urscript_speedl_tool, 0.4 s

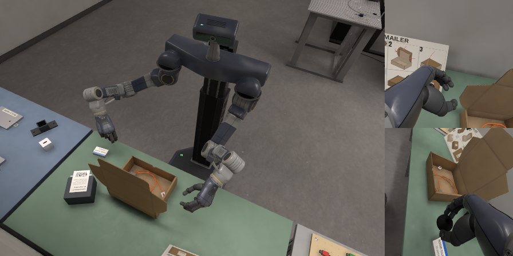R -345 1023 785, 0 100 1, 51 1 -86, 33, tips 15 20 124, 24 69 126, 6 68 125, -10 42 56, -22 42 51. L 33 913 410, -76 64 7, 10 0 100, 27, tips 15 -26 124, 24 -68 125, 6 -68 125, -10 -40 66, -22 -39 59. Base. Camera 1174, 5 76 65, 100 -7 0

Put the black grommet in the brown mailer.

speedl(in_tool([0.049, 0.246, -0.001, 0.00, 0.01, 0.48]), a=5) # right
rq_move(206) # right
set_thumb([0.000, 0.007, -0.002]) # right
set_index([0.000, 0.000, 0.000]) # right
set_middle([0.000, -0.004, -0.002]) # right
set_ring([0.000, 0.000, 0.000]) # right
set_little([0.000, 0.000, 0.000]) # right
speedl(in_tool([0.000, 0.000, 0.000, 0.00, 0.00, 0.00]), a=5) # left
rq_move(182) # left
set_thumb([0.000, 0.000, 0.000]) # left
set_index([0.000, 0.000, 0.000]) # left
set_middle([0.000, 0.000, 0.000]) # left
set_ring([0.000, 0.000, 0.000]) # left
set_little([0.000, 0.000, 0.000]) # left
set_base([0.000, 0.000, 0.000])
